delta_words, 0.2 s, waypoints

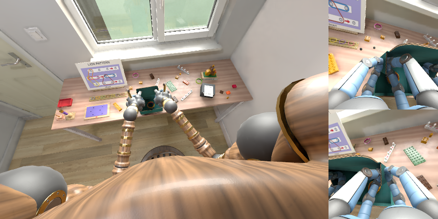R -47 796 525, -31 59 74, 63 71 -31, 3, tips 0 -10 179, 14 1 179, 4 13 180, -9 1 178. L -210 797 490, -4 60 80, 44 -71 55, 8, tips 0 17 175, 12 1 179, 2 -11 179, -9 3 179. Base. Camera 1711, 0 90 43, 100 0 0

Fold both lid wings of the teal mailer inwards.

R left 2 down 9 near 9 tipaway 5 ccw 1 tipleft 1 close 3t500516490i476498485m497476485r522499486 L right 5 down 7 near 7 tipaway 5 cw 1 tipleft 1 close 8t500493496i476500485m498524484r522495485 B500500500
